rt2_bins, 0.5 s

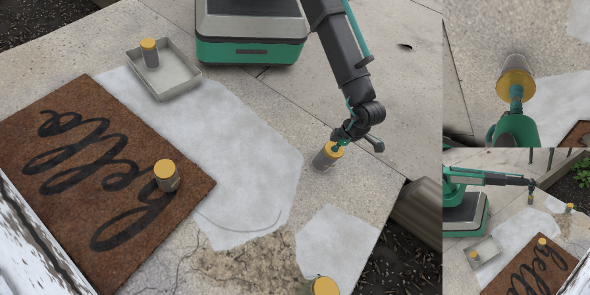R 776 231 118, 0 0 -100, 91 -41 0, 0. Camera 1162 -233 813, -50 9 -86, 6 100 7

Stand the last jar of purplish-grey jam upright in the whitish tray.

0 128 128 167 128 128 128 255
